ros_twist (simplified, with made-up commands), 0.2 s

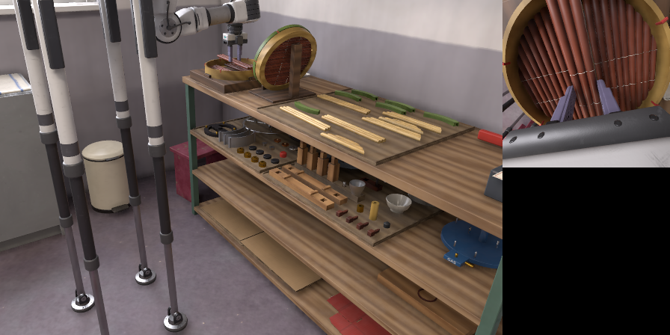R 761 342 929, 0 4 -100, 100 -2 0, 38. Base. Camera -392 -1392 1365, 53 73 -44, 81 -58 2

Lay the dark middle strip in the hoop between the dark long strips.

twist: {linear: {x: 0.000, y: -0.006, z: -0.026}, angular: {x: 0.07, y: 0.00, z: 0.02}}
gripper: {position: 0.029}
cmd_vel: {linear: {x: 0.000, y: 0.000}, angular: {z: 0.00}}
